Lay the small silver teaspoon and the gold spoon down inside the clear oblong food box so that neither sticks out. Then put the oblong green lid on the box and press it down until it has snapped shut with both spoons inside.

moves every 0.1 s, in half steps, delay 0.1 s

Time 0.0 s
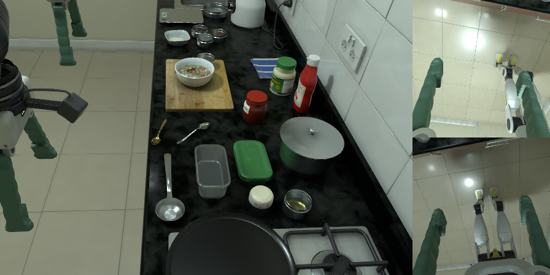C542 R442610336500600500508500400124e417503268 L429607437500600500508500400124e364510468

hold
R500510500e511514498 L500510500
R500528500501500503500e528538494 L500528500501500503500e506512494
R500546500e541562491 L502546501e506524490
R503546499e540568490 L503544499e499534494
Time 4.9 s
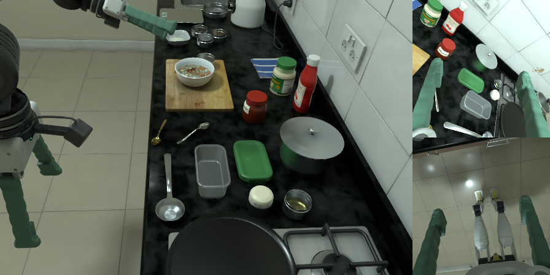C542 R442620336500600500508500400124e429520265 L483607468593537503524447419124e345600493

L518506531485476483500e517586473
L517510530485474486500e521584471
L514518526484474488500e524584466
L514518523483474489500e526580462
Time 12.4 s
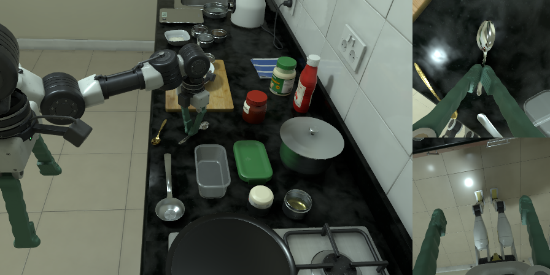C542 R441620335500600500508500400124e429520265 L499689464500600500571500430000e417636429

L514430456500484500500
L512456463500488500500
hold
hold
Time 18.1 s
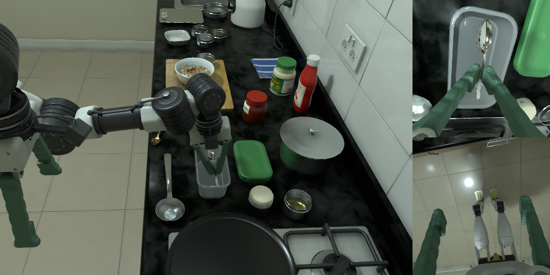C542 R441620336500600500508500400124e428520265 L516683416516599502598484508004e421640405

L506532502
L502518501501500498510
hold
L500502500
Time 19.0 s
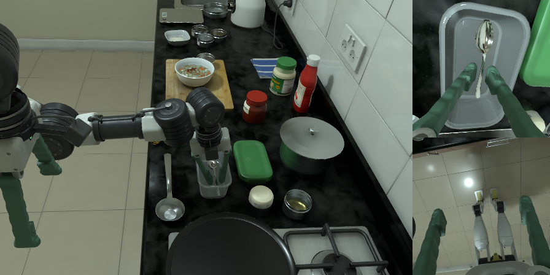C542 R441620336500600500508500400124e428520265 L518691416518598502598482508016e421641403

L490442501
L482426505499502502500
L473430521500504504500
L464446538498506506500
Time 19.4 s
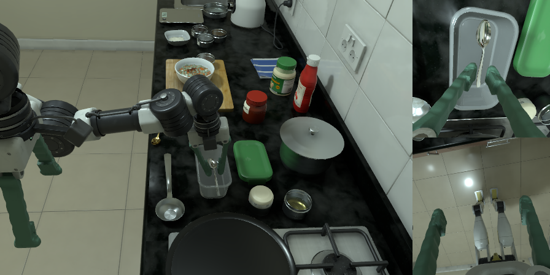C542 R442620335500600500508500400124e428520265 L516680417518598502598482508016e421640406

L450470563498508506500
L440488580501510506500
L434500588503512502500
L436502590504512498516
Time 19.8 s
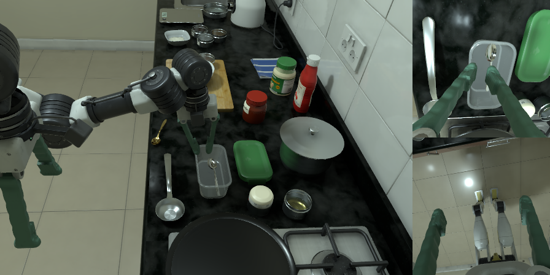C542 R442620335500600500508500400124e429520265 L506673429514599501599485502016e417643416

L436508590506512494500
L436514590508512495500
L437522588507512500500
L438524586508510503500
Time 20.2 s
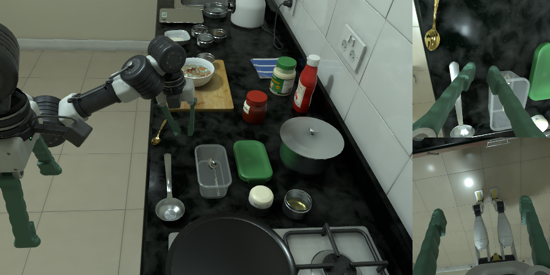C542 R441620335500600500508500400124e429520265 L492674448518598504598482492027e406652425

L439528585507510507500
L442530579506510509500
L453534563502508511500
L467542541498506515500
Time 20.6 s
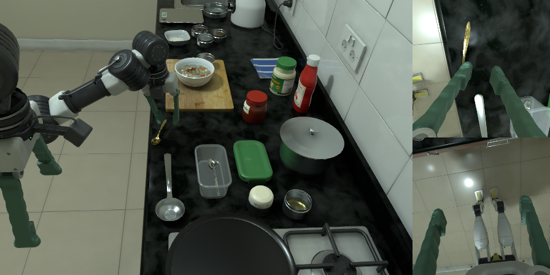C542 R441620336500600500508500400124e428520265 L479680466516599507598486484032e397656431

L483546520494502517500
L494546506491500518500
L498536499493500515500
L499524497496500510500
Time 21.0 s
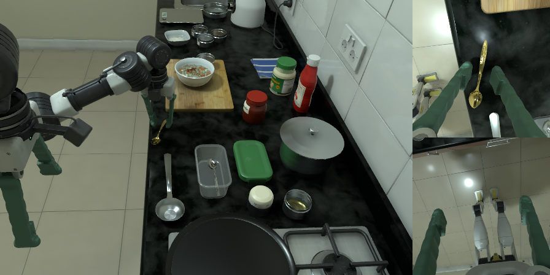C542 R441620336500600500508500400124e428520265 L474689471504600502598496482032e398655433

hold
L500502500
L500500500500500500500
hold
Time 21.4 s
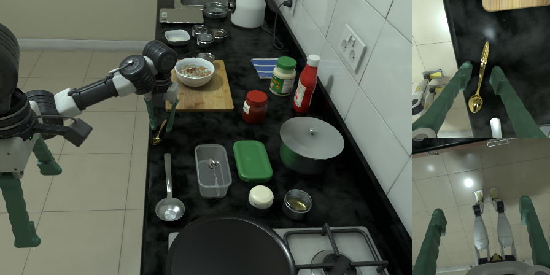C542 R441620336500600500508500400124e428520265 L474692471500600500598500482032e399653433

hold
L502504501
L502508501498500499474
hold
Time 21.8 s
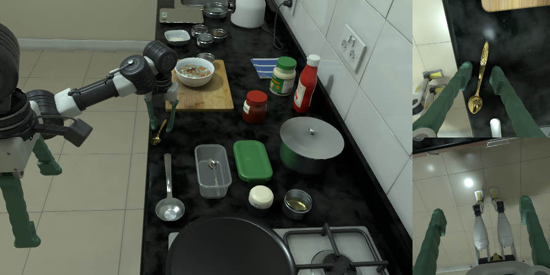C542 R441620335500600500508500400124e428520265 L474692471500600500598500482032e399653433

L502506501500500500500
hold
hold
hold
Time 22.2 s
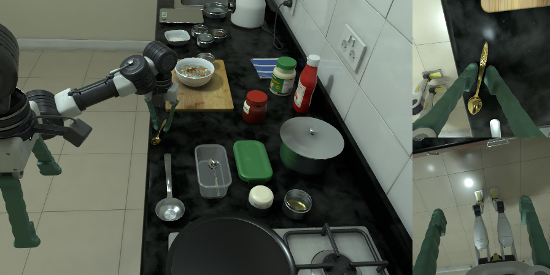C542 R441620336500600500508500400124e429520265 L475693471500600500598500482008e400653433

hold
hold
L500500500500500500497
L500490500502500497500
L501476498505500492500
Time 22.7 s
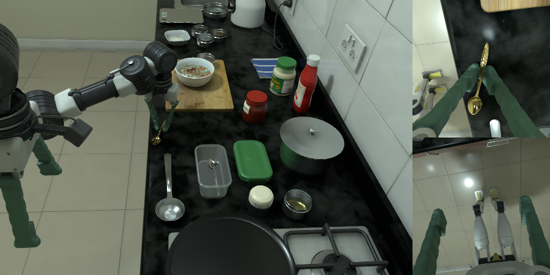C542 R442620336500600500508500400124e428520265 L475693471500600500598500482007e399653433

L508458491507500485500
L517446480508498484500
L532448461505496484500
L545456444503494488500
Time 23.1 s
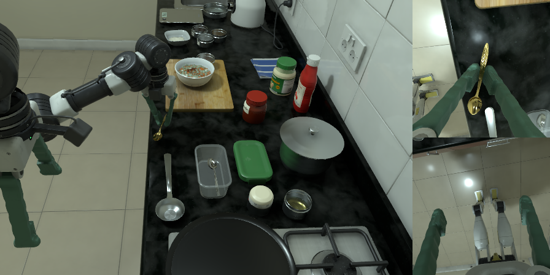C542 R441620336500600500508500400124e428520265 L477684468510599505598491482007e397655432

L555464428501494491500
L558468421499492494500
L559470419496492495500
L559472419494492498500
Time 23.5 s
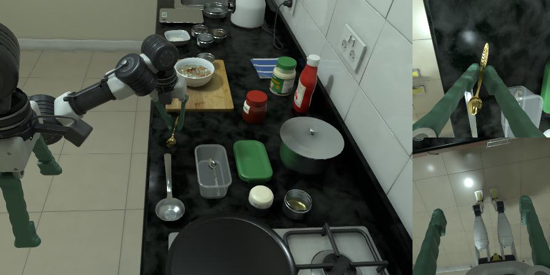C542 R442620336500600500508500400124e428520265 L489676453516598507598485488007e402653428

L560480417493490503500
L560488417494488510500
L559496414492486516500
L558498413491484518500
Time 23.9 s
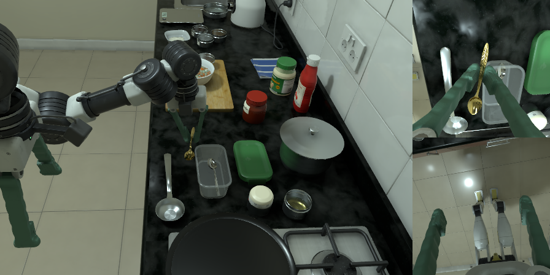C542 R441620336500600500508500400124e428520265 L503673433509600503600491498007e417642419

L554500418493486515500
L551498428496488510500
L539498446500490504500
L524500466500494500500
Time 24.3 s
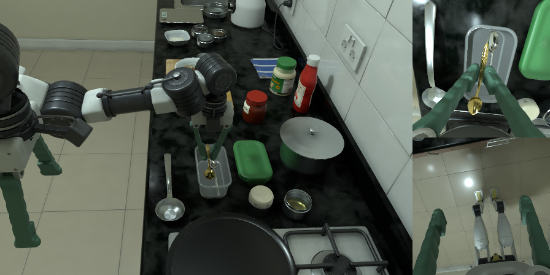C542 R442620335500600500508500400124e428520265 L512672419500600500600500507007e427630410

L512502484
hold
L500498500498500499500
hold
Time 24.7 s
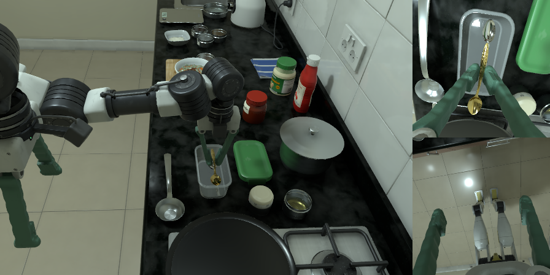C542 R442620336500600500508500400124e428520265 L515672416500600500600500508007e430626407

L499500502
L500506512500498504500
L497512524499498509500
L493522533498496515500
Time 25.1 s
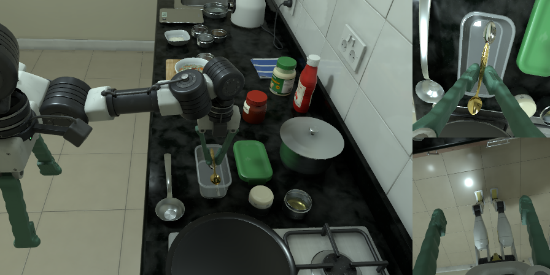C542 R441620335500600500508500400124e428520265 L514673417498600500600502509007e430625407

L491536537498496518500
L490548527500498512500
L490556512500500504500
L491556504501500503500
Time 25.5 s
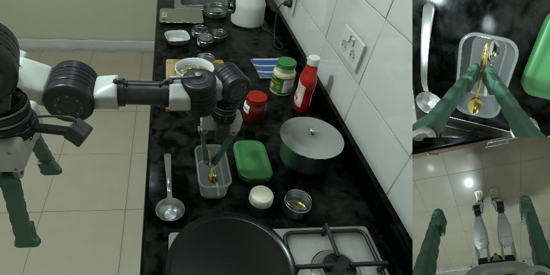C542 R442620336500600500508500400124e428520265 L512682423488599498599512511007e434616409

L494542501
L498526499
L500516500501500498509
L500506500
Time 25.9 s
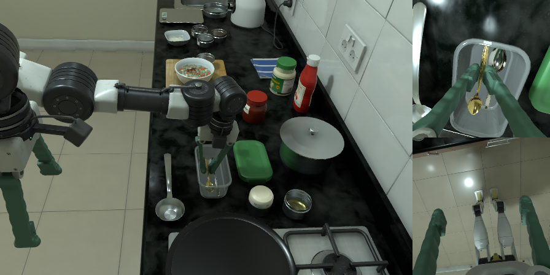C542 R441620336500600500508500400124e428520265 L511689424487599498599513511007e434617408

hold
L500508500
L500508500499500502500
hold
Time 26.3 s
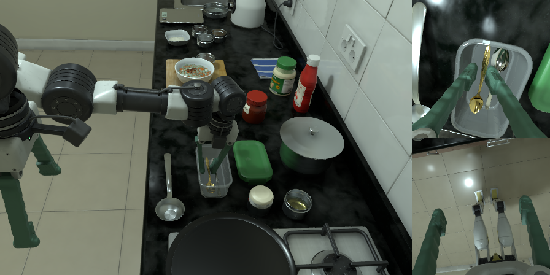C542 R441620335500600500508500400124e429520265 L511689424488599499599512511015e433617408

hold
L502494501
L504476500
L509446501
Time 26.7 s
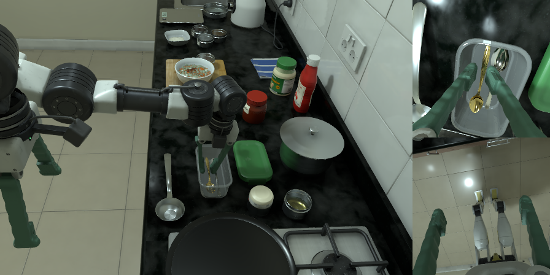C542 R441620335500600500508500400124e429520265 L511688424487599499599513511016e433617408

L512426503500500496500
L522430507502500489500
L533450512502500482500
L549472517506500473500
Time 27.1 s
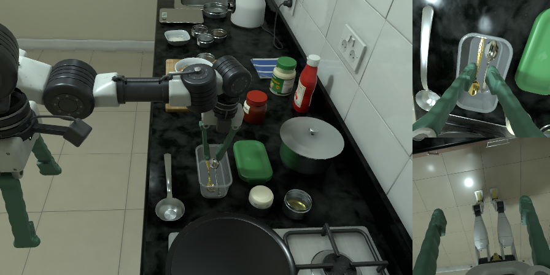C542 R441620335500600500508500400124e428520265 L515675424493600500599507511016e434615409

L555492521507500467500
L558500520508502462500
L560498521507502459500
L560498521507502459500
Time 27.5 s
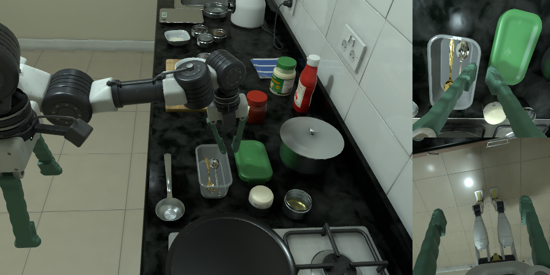C542 R442620336500600500508500400124e428520265 L527672429518598504598482510016e431621409

L559500523508502462500
L560506521508502465500e484534492
L560516521508500469500
L558532520504500479500
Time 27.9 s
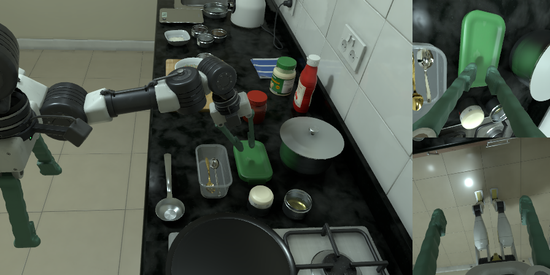C542 R442620336500600500508500400124e428520265 L540673433543590508590457507016e428629408

L552542519502500489500
L539538513500500496500
L527528510
hold
